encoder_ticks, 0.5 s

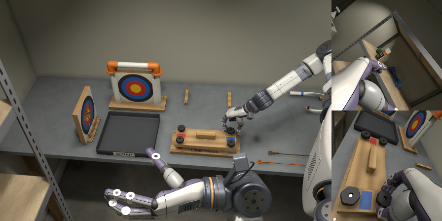R joints 25 83 -64 117 24 -33 79, 433 -371 901, 2 16 -99, 99 -13 0, 33, tips 16 22 124, 25 69 126, 6 70 125, -10 43 56, -22 42 51. L joints 64 58 -3 128 27 -94 126, 498 404 1553, 96 -26 9, -26 -97 0, 96, tips 15 12 123, 21 -106 124, 4 -106 125, -13 -107 122, -28 -104 102. Torso joints 809. Base. Camera 279 735 2091, 28 -66 -70, -93 -36 -4
2334,2997,1316,3382,2316,1670,2948,33,16,22,124,25,69,126,6,70,125,-10,43,56,-22,42,51,2774,2708,2011,3499,2353,984,3478,96,15,12,123,21,-106,124,4,-106,125,-13,-107,122,-28,-104,102,809,0,0,2048

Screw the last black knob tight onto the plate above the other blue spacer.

2412,2945,1282,3344,2383,1638,2860,52,15,12,124,23,79,126,6,79,125,-10,41,63,-21,39,57,2772,2707,2011,3498,2352,986,3478,96,15,12,123,21,-106,124,4,-106,125,-13,-107,122,-28,-104,102,809,0,0,2048
